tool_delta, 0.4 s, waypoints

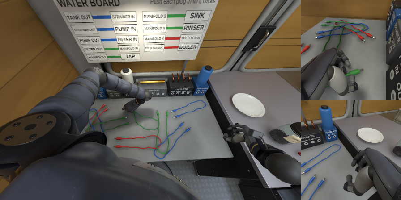R 373 497 161, -35 87 36, 72 0 69, 14, tips 17 26 107, 17 67 107, 6 44 74, -10 40 66, -22 39 60. L -176 677 424, -32 87 39, 77 0 64, 14, tips 17 -26 106, 17 -67 108, 6 -43 75, -10 -40 66, -21 -39 59. Base. Head 25 54. Camera 701, 0 81 58, 100 0 0

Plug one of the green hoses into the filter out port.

R500500500500500500499t500500500i500500500m500500500r499500500l501500500 L489500520500500500499t500499500i500500500m500500500r500500500l499500500 B500500500 E499500
